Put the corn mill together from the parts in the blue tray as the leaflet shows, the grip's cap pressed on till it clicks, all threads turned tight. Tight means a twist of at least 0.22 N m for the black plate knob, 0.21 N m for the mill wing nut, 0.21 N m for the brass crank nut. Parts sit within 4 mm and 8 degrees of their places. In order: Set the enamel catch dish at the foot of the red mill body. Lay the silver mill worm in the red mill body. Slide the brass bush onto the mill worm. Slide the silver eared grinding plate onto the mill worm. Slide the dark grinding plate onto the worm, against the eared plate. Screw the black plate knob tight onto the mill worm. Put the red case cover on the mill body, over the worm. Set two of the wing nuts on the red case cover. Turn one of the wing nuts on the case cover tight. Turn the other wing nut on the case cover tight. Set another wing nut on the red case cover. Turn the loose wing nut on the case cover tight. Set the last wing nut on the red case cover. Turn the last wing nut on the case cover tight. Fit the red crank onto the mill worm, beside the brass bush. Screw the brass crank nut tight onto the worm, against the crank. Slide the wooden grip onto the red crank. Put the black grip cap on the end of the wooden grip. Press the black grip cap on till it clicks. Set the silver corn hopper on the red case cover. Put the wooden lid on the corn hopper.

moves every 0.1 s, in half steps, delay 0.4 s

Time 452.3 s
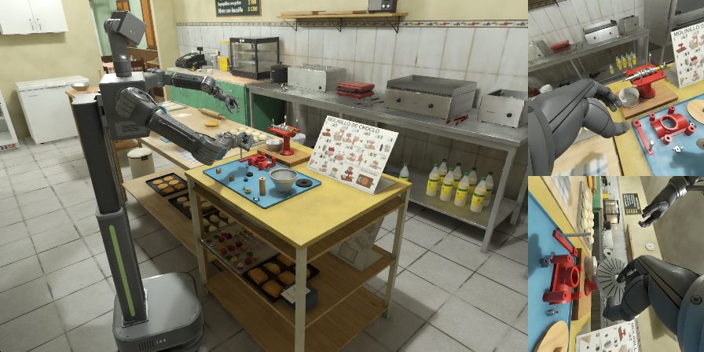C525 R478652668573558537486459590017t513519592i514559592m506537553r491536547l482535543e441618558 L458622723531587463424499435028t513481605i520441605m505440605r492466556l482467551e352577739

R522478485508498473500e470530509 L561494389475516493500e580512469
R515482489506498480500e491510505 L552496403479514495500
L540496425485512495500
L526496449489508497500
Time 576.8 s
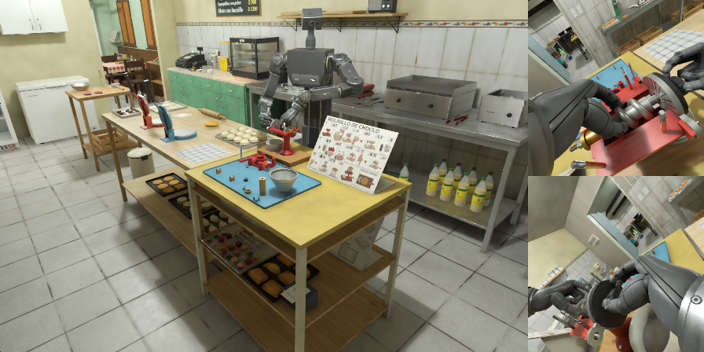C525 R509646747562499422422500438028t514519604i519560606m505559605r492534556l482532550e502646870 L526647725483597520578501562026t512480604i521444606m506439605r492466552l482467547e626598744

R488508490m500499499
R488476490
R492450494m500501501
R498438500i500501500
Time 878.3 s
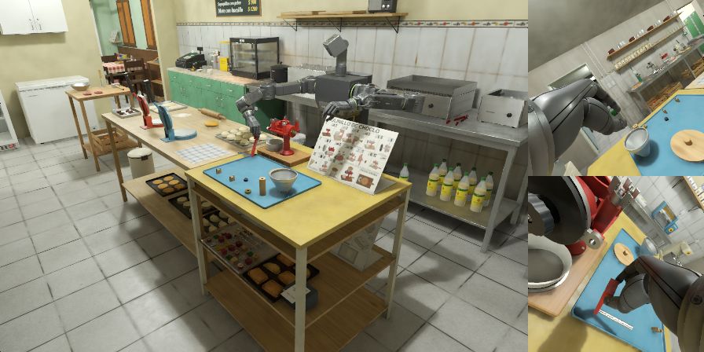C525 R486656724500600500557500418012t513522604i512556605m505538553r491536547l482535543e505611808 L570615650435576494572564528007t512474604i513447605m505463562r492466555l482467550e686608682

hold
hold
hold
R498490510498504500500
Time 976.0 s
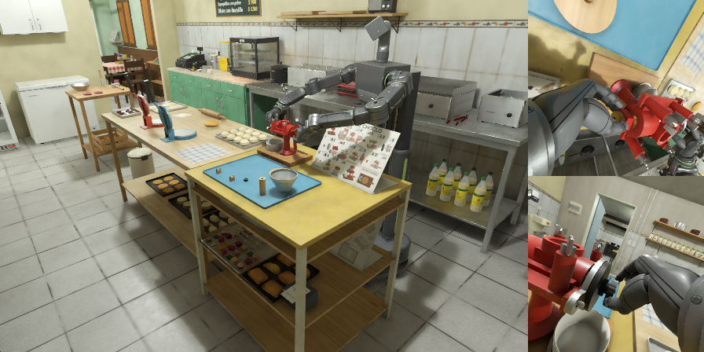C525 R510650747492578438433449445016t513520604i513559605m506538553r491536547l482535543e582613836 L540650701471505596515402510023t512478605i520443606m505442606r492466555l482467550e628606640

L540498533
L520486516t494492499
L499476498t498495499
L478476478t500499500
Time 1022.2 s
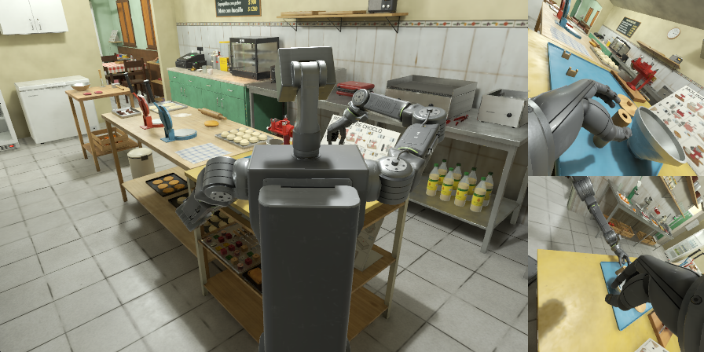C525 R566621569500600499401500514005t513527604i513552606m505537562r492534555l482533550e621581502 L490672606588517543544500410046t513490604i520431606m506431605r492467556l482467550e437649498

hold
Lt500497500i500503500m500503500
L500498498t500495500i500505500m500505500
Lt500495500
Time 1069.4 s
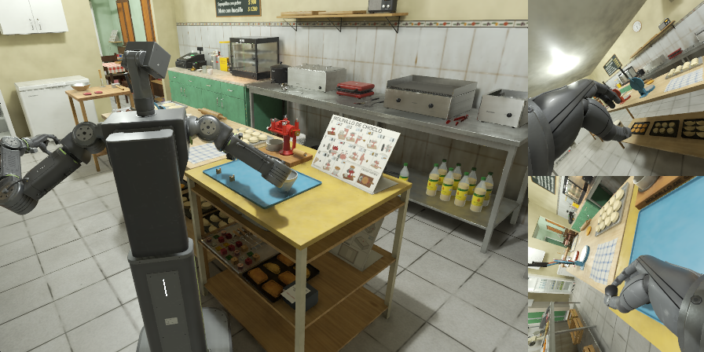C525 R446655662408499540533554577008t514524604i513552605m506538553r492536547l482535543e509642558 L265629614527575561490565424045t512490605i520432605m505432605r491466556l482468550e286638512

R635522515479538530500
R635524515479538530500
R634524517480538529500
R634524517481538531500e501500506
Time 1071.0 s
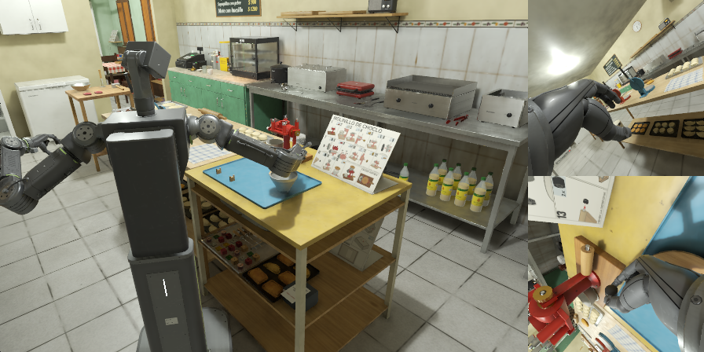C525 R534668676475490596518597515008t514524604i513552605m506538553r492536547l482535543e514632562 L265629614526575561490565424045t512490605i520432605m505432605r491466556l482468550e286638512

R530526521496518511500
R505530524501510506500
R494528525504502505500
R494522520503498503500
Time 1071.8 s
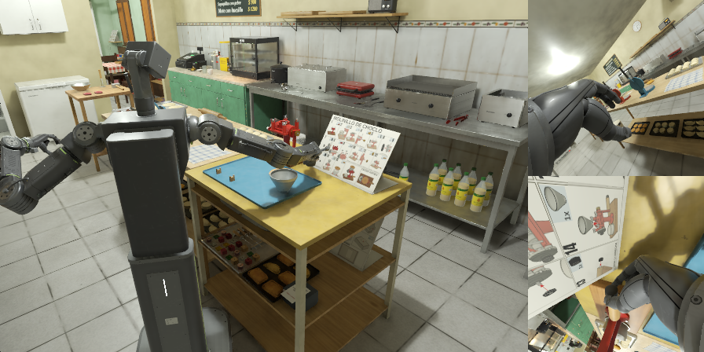C525 R558677684502499600499600501008t514524604i513552605m506538553r492536547l482535543e510634585 L265629614526575560490565424045t512490605i520432605m505432605r491466556l482468550e286638512

Rt500505499r500499502
hold
hold
R497498497
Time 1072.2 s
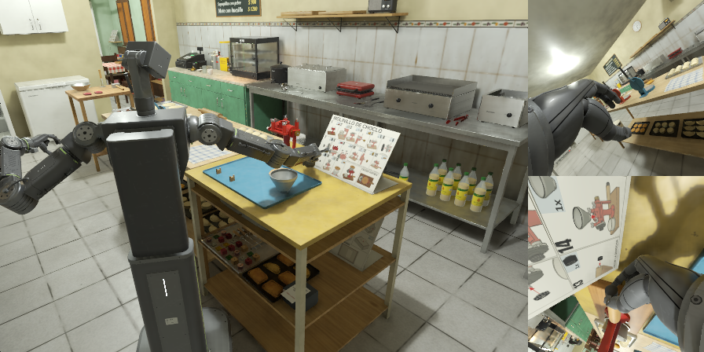C525 R558678686501498600499600502009t513523604i513553606m506538553r492536547l482535543e509634587 L265629614526575560490565424045t512490605i520432605m505432605r491466556l482468550e286638512

hold
hold
hold
hold
R497498499
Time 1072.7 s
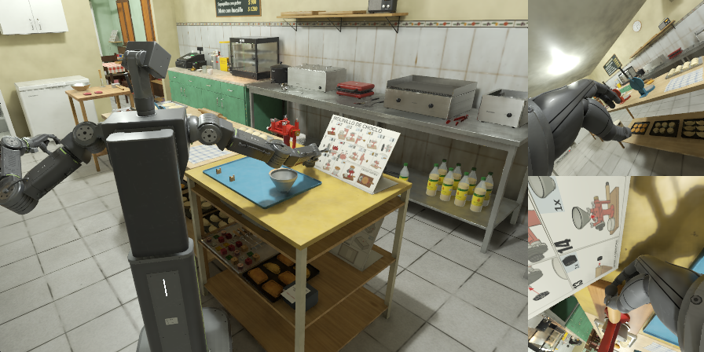C525 R558678686501498600499600502009t513523604i513553606m506538555r492535549l482535544e509634587 L265629614526575560490565424045t512490605i520432605m505432605r491466556l482468550e286638512

R492498502500502500500
R488496503497502499500
R486496504
R487498506
R491498509
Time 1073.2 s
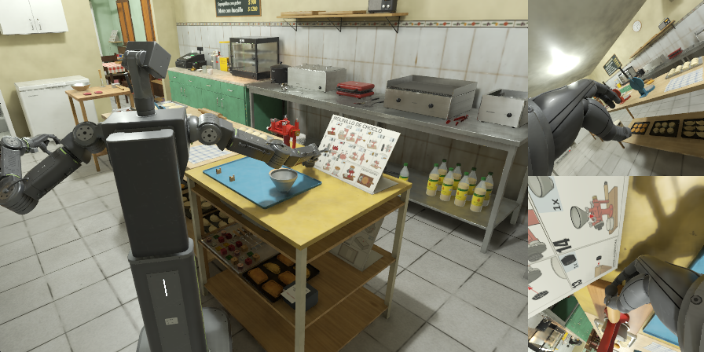C525 R557678685501498600499600502009t513523604i513553606m506538555r492535549l482535544e509634586 L265629614526575560490565424045t512490605i520432605m505432605r491466556l482468550e286638512

R489498510
R489498510
R489498510
R491498509
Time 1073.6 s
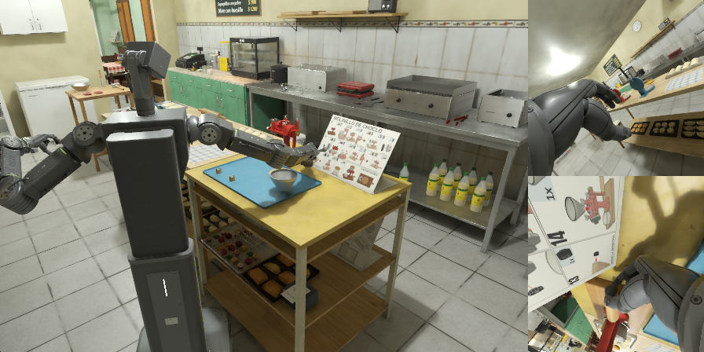C525 R555678686502500600499600501009t513523604i513553606m506538555r492535549l482535544e510634585 L265629614526575560490565424045t512490605i520432605m505432605r491466556l482468550e286638512

R493498508
R499498498t501506499i500493498l501499501
Rt501507498i500492497r500500499l501500500
Rm500500499
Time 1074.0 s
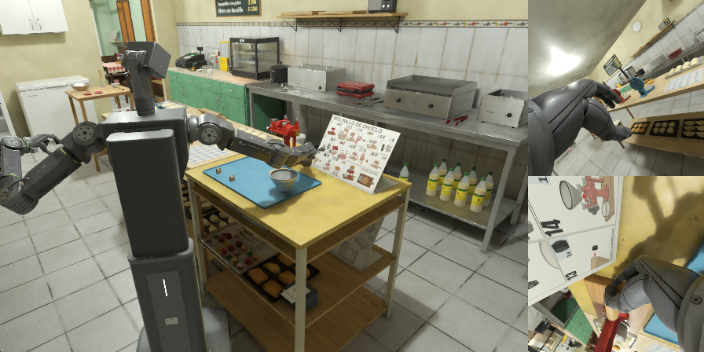C525 R554678688502500600499600500009t513523604i514553606m506538555r492535549l482535544e509634586 L265629614526575560490565424045t512490605i520432605m505432605r491466556l482468550e286638512

Ri501492498r500501499
Rr500501499
hold
Rt500505499i501492498
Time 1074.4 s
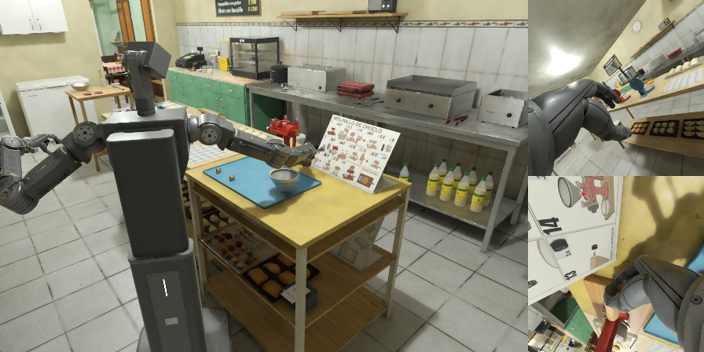C525 R554678688502500600499600500009t514524604i513553605m506538555r492535549l482534544e509634586 L266629614526575560490565424045t512490605i520432605m505432605r491466556l482468550e286638512

R498498501t500506499i501491498
R496498502i501491497l500500499
R495498503t501509498i502489497m500500499
R495498503t501511497i502487496r500500499
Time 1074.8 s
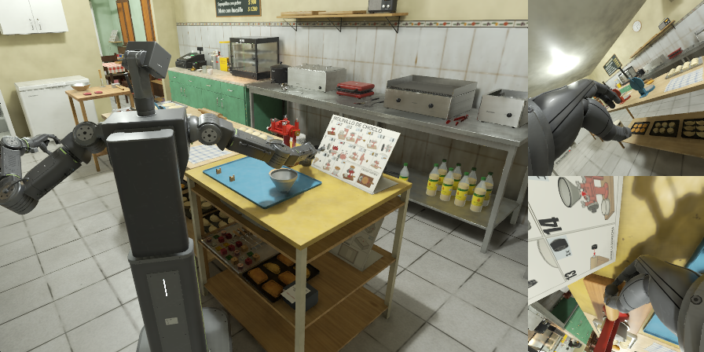C525 R554678688502500600499600500009t514524604i513553606m506538554r492536548l482535544e509634586 L266629614526575560490565424045t512490605i520432605m505432605r491466556l482468550e286638512

Rt501513496i502486495
R496498502t501515495i503484494
R496498502t501514496
R496498502t500508498i502490497
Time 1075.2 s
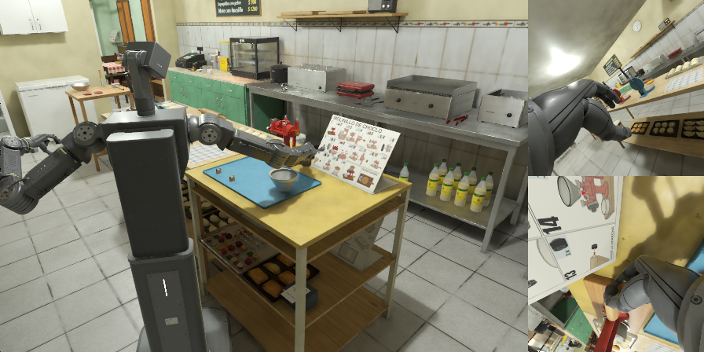C525 R553678689502500600499600500009t514524604i513552605m506538554r492536548l482535543e509634587 L266629614526575560490565424045t512490605i520432605m505432605r491466556l482468550e286638512

R496498502t500506498i500492497
hold
R496498502t500507498
hold
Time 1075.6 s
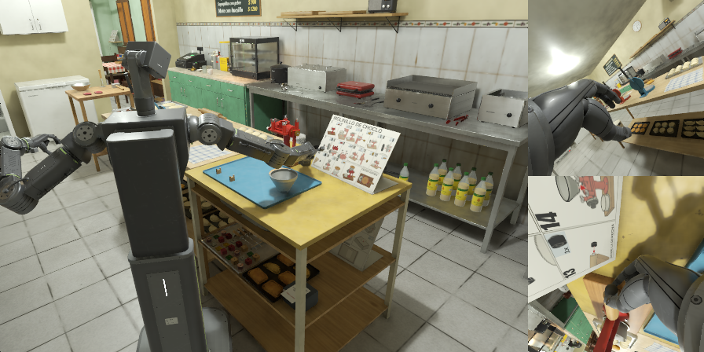C525 R553678689502499600499600501008t514524604i514552606m506538553r492536547l482535543e509634587 L265629614526575560490565424045t512490605i520432605m505432605r491466556l482468550e286638512

R496496502t500508498i501491497
Rt501510498i502489497
R496496502t501513497i502487496
Rt501514496i503485495
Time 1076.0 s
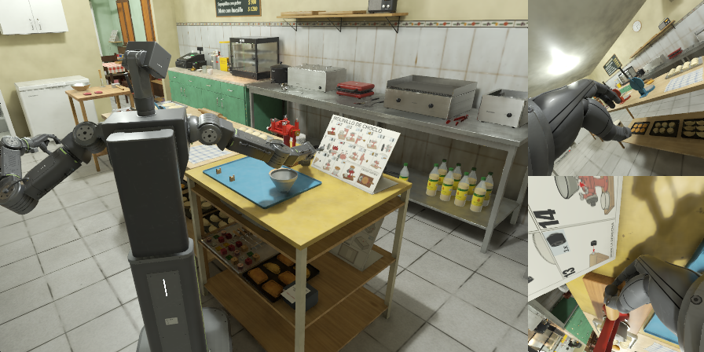C525 R553678690502500600499600500009t514523604i513552605m506538553r492536547l482535543e509634587 L266629614526575560490565424045t512490605i520432605m505432605r491466556l482468550e286638512

Rt501516495i503483494
Rt501517494i503481493
hold
hold
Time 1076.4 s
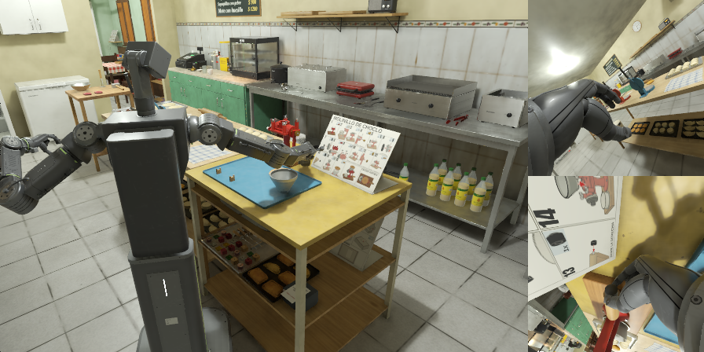C525 R553678690502500600499600500008t514524604i513552605m506538553r492536547l482535543e509634587 L266629614526575560490565424045t512490605i520432605m505432605r491466556l482468550e286638512

R496498502
hold
R495498504
hold
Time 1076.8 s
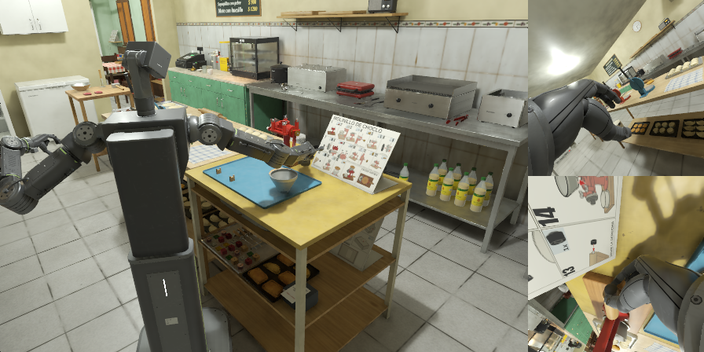C525 R552678690502500600499600500007t514525604i515552606m506538553r492536547l482535543e509634587 L266629614526575560490565424045t512490605i520432605m505432605r491466556l482468550e286638512

hold
R494498505
hold
hold
Rt502517494
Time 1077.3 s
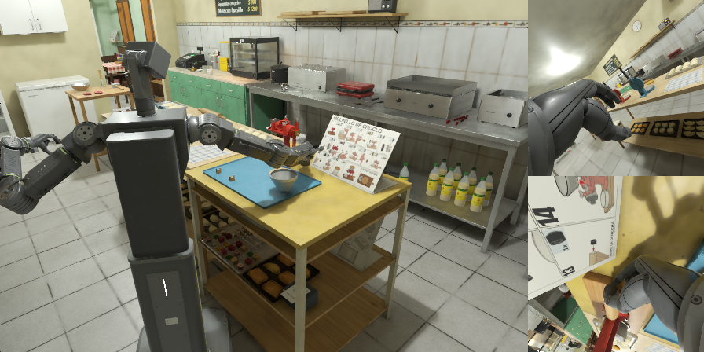C525 R552678690502500600499600500007t514525604i515552606m506538553r492536547l482535543e509634588 L266629614526575561490565424045t512490605i520432605m505432605r491466556l482468550e286638512

hold
R494496505
R492496506
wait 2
R498496501
Rt502513496i500485494
Rt501504499i500495499
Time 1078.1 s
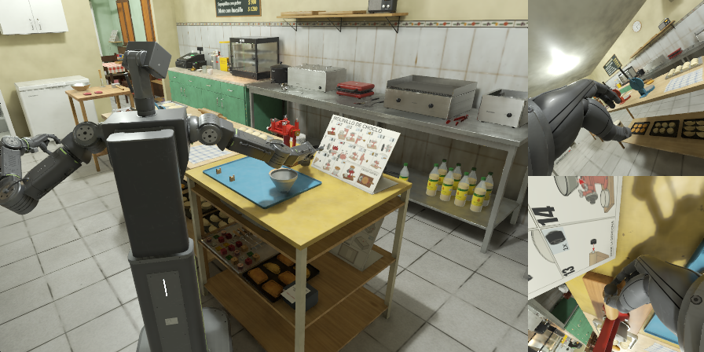C525 R552678690502500600499600500007t514525604i515552606m506538553r492536547l482535543e509634588 L266629614526575561490565424045t512490605i520432605m505432605r491466556l482468550e286638512

Rt500499500i501500500
R495494503t500499500i501501500
Rt500499500i501502500
Rt500498500i500502500
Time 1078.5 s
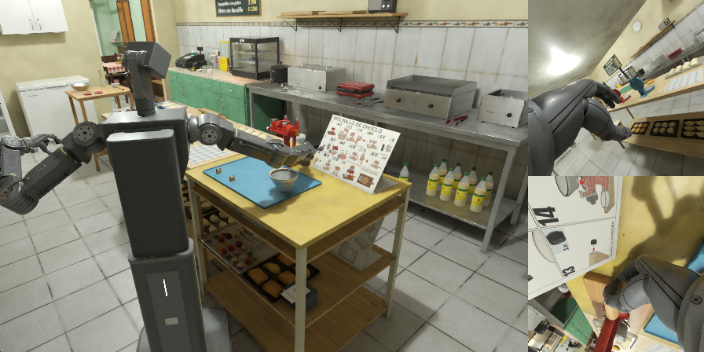C525 R552678690502500600499600500008t514524604i514552605m506538553r492536547l482535543e509634588 L266629614526575561490565424045t512490605i520432605m505432605r491466556l482468550e286638512

Rt500494500i500507500m500500501r500499501l500500501
Rt499495501i499509500m500499505r500499504l500498502
Ri498509500m500500505r500499503l500499504
Rt499499500i497504499m499500505r500499506l500499503
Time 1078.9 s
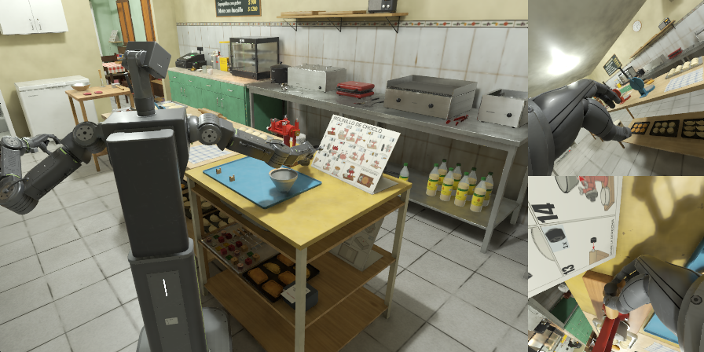C525 R552678690502500600499600500011t514523604i516555606m506538553r492536547l482535543e509634588 L265629614526575560490565424045t512490605i520432605m505432605r491466556l482468550e286638512

R503498497i498499499m499500505
R508498488t499499500l500500501
R514498478r500500502l500500501
R520496471l500500501
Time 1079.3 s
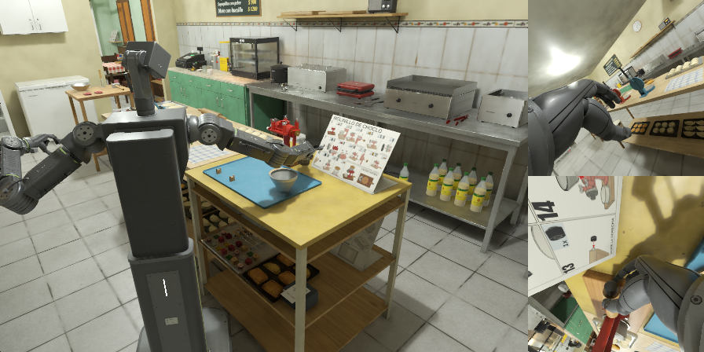C525 R552677691502500600499600500020t514517605i515564606m506537557r492535551l482533546e509634588 L265629614526575560490565424045t512490605i520432605m505432605r491466556l482468550e286638512

R521496470m500500501l500500501
R516496477l500500501
Rl501500502
hold
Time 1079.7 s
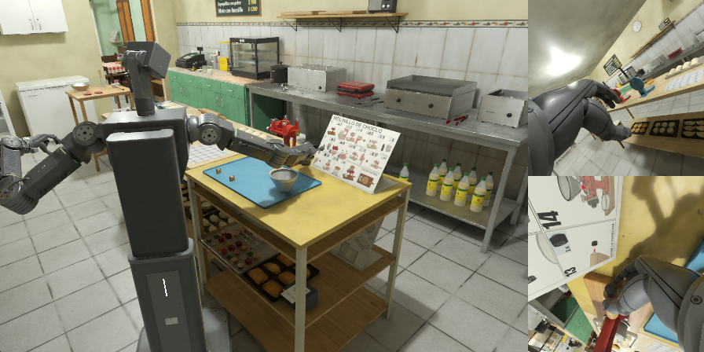C525 R553677689502500600499600501020t513517604i513562605m505537562r492534555l482533547e509634587 L265629614526575560490565424045t512490605i520432605m505432605r491466556l482468550e286638512

Rt500503500i500499500
Rt500505500i500496500
hold
Rt500504500
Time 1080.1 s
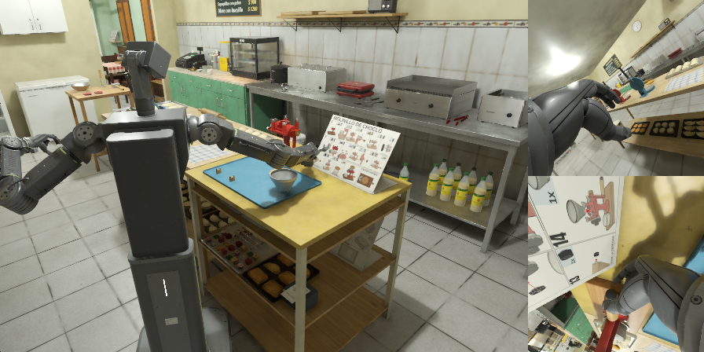C525 R556677685502499600499600501020t513516604i513562605m505537562r492534555l482533549e510634584 L265629614526575560490565424045t512490605i520432605m505432605r491466556l482468550e286638512

Rt499504500i499497500
Rt499504500i499497500
Rt500504500i500497500
Rt500504500i500496500
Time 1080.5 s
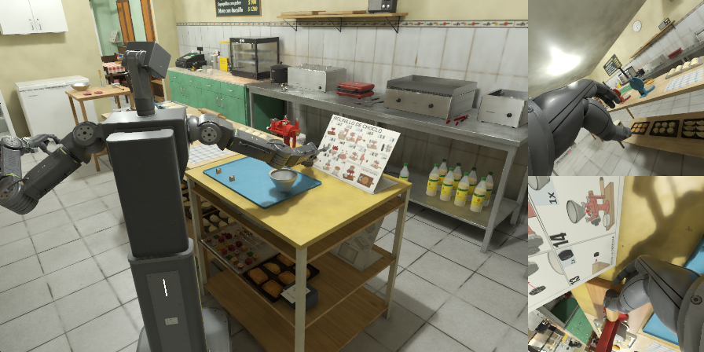C525 R556677685502499600499600501014t513521604i513559605m505537562r492534556l482533550e510634584 L265629614526575560490565424045t512490605i520432605m505432605r491466556l482468550e286638512

Rt500504500
Rt500504500i500496500
Rt500504500i500496500
Rt500504500i500496500
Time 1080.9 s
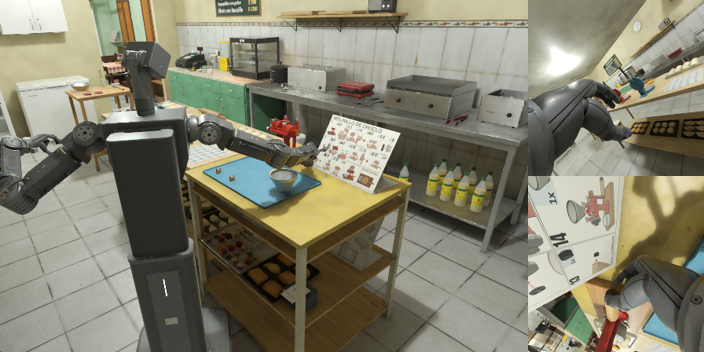C525 R556677685502499600499600501008t512525604i513556605m505537562r492534556l482533550e510634584 L265629614526575560490565424045t512490605i520432605m505432605r491466556l482468550e286638512

Rt500504500i500496500
Rt500504500i500496500
Rt500505500i500496500
Ri501496500
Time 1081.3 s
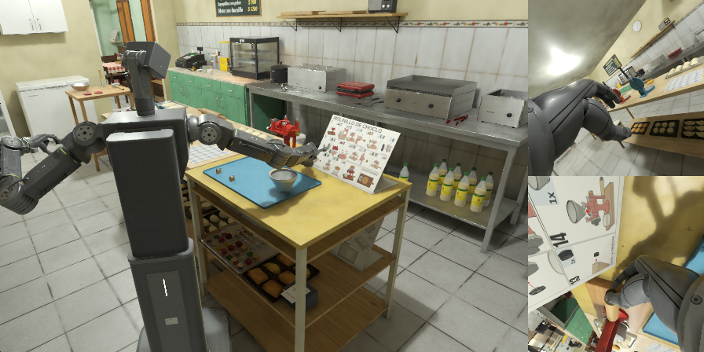C525 R556677685502499600499600501001t513531605i513551605m505537562r492534556l482533550e510634584 L265629614526575560490565424045t512490605i520432605m505432605r491466556l482468550e286638512

Ri501495500
Ri501495500
Rt500506498i500495498
Rt501512496i501489496m500500498r500500498l500500499
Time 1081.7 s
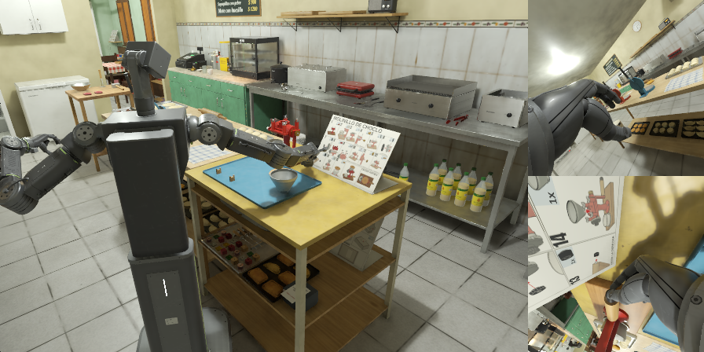C525 R556677685502499600499600501000t513535605i513547605m505537562r492534556l482533550e510634584 L265629614526575560490565424045t512490605i520432605m505432605r491466556l482468550e286638512

Rt500505499i500497499m500500497l500500498
Rt500504499r500500498
Rt501502499i500501500m501500500l500499500
Rt501503499i501499500m500500501r500500501l500500501
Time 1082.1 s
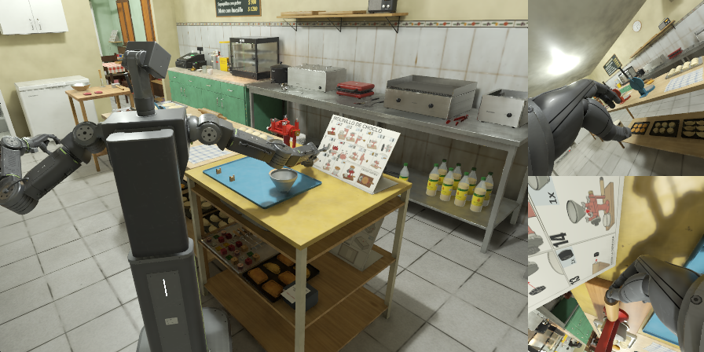C525 R556677685502499600499600501000t512535605i514543605m505537562r492534555l482533550e510634584 L265629614526575560490565424045t512490605i520432605m505432605r491466556l482468550e286638512

Rt501504498l500500501
Rt501505498i501498499
Rt500505498i500496499r499500500
Rt500506498i500494498m500500499r500500498l500500499
R500502500m500500498l500500498
R498504501t501506498i501495498m500500497r500500498
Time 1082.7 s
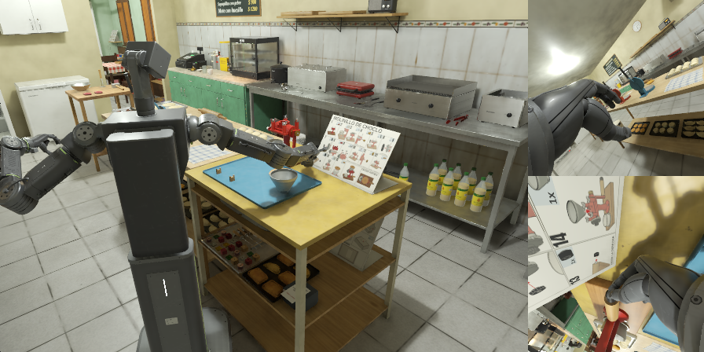C525 R556677685502499600499600501000t512535605i515544606m505537561r492534554l482533549e510634584 L265629614526575560490565424045t512490605i520432605m505432605r491466556l482468550e286638512

R498506501r500501498
Rt501505498l500501499
hold
hold
hold
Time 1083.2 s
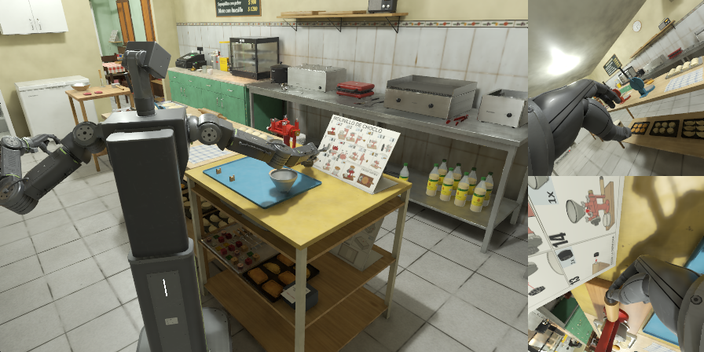C525 R556677686502499600499600501000t512535604i514544606m505537559r492534553l482533547e510634585 L265629614526575560490565424045t512490605i520432605m505432605r491466556l482468550e286638512

hold
Ri501496499
R501496497
hold
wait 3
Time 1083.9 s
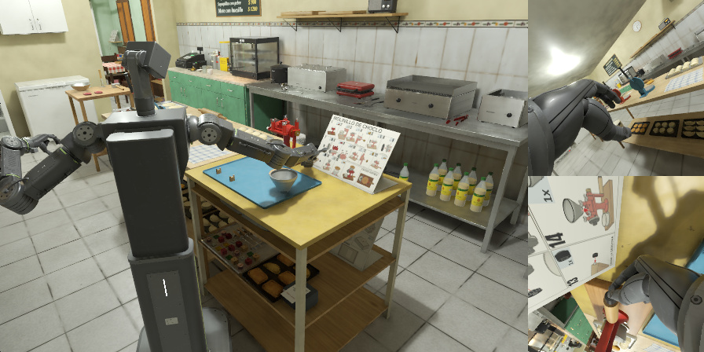C525 R556678686502499600499600501000t512536604i515544606m505537558r492535551l482534546e510634585 L265629614526575560490565424045t512490605i520432605m505432605r491466556l482468550e286638512

R498500501t501504498
R495500504
R494498505
R494498505
R494498505t500504499
R494498505t500505499i500495498
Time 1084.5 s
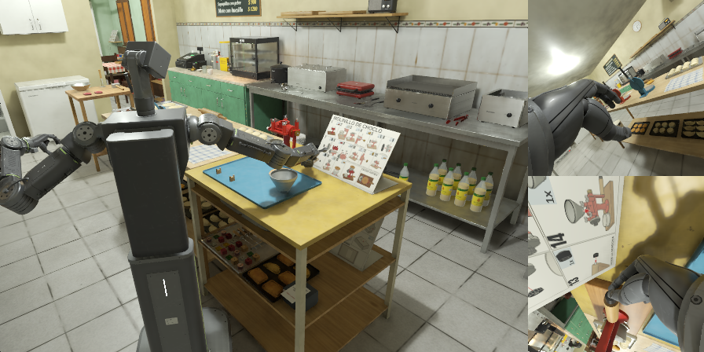C525 R556678686502499600499600501000t512536604i515544606m505537558r492535551l482534546e510634585 L265629614526575560490565424045t512490605i520432605m505432605r491466556l482468550e286638512

R494498505t500511496i501488495m500500499r500500499
Rt501517492i503483491m500500498r500500498l500500498
R494500507m500500497
Rt500513494i502486493r500500498
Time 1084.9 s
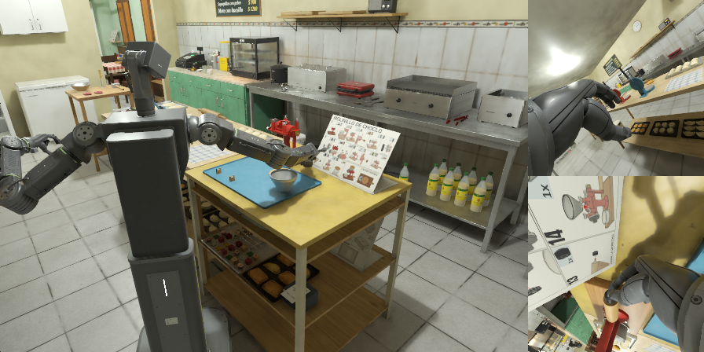C525 R555678686502499600499600501000t513536603i515544606m505537558r492535551l482534546e510634585 L266629614526575561490565424045t512490605i520432605m505432605r491466556l482468550e286638512

R494498505t501516493i504483492m500500498r500501498l500501498
R492498506t501515496i503487495m500501498
Rt500510499i502492498m500501500l501500500
R492500506t500508498i501490497m500500502r500500501l501499502
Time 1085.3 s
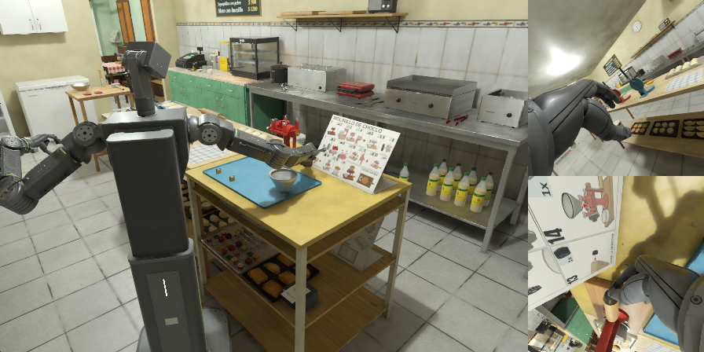C525 R555678687502499600499600501000t513537603i514544605m505537556r492535550l482534545e509634586 L266629614526575561490565424045t512490605i520432605m505432605r491466556l482468550e286638512

Ri497488496r500499502
R493500508500500500500t498504497i499489496m500499502
R493500508m500500502r500499502l500500501
Rt498506497i501489496m500500502l500500502
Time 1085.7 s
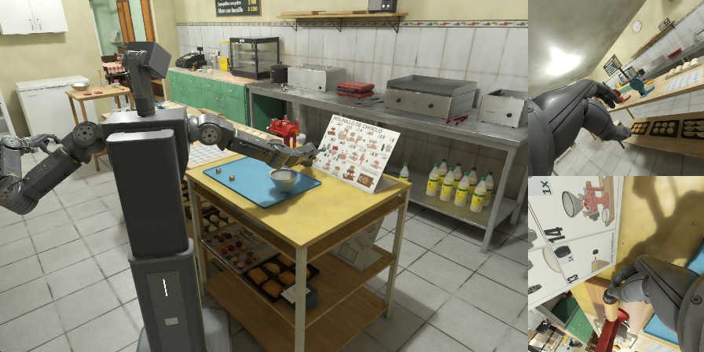C525 R555678687502499600499600501000t515539604i519546606m505538554r492536548l482535543e509634586 L266629614526575561490565424045t512490605i520432605m505432605r491466556l482468550e286638512

Rt498513495i502484494m500500501l500500501
Rt498515494i502483493m500500498r499501499l500500499
Rt498515493i503483492
Ri503484493r500501498l500500498
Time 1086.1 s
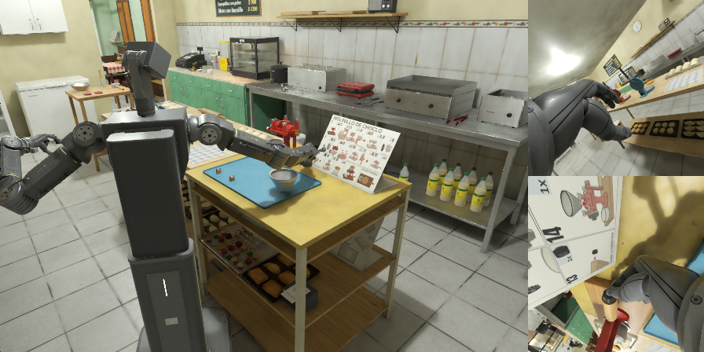C525 R555678687503499600499600501000t516537604i515545606m505537557r492535550l482534545e509635586 L266629614526575561490565424045t512490605i520432605m505432605r491466556l482468550e286638512

R498498501t498516493i503482492m500500498r500501498l500501498
R500496500t499517492i504481491
R504494500t498518493i503480491m500501498r500501498
R507494497t499517493
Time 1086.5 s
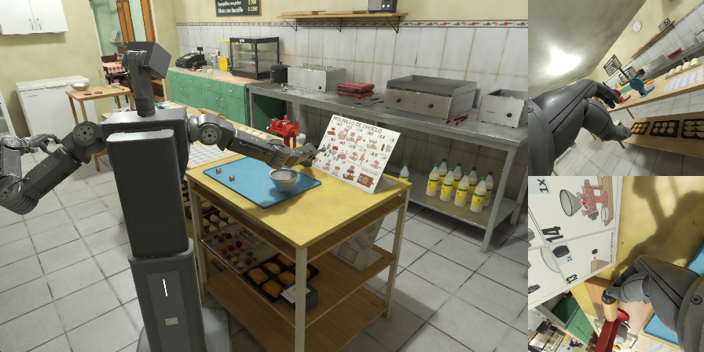C525 R555678687503499600499600501000t517538604i514544606m505537556r491535550l482534545e509635586 L266629614526575561490565424045t512490605i520432605m505432605r491466556l482468550e286638512

R507494497t499515494i503481492
R506496495t499503497i501492496m500499503r500499502l500500501
Rt499487500i499508499m500498506r500497504l501498505
Rt499480500i498517499m500500506r500498507l501497505
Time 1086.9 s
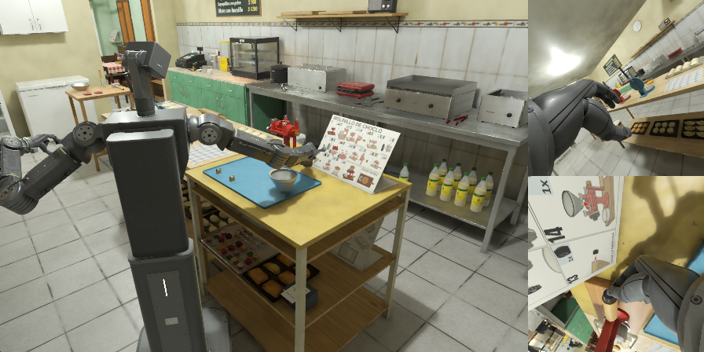C525 R555678687502499600499600501000t515539604i514545606m505538554r492536548l482535543e509634586 L265629614526575561490565424045t512490605i520432605m505432605r491466556l482468550e286638512

Rt499481501m500500503l500499505
R499498498m500500502l500500503
Rm500500502r500500502
hold
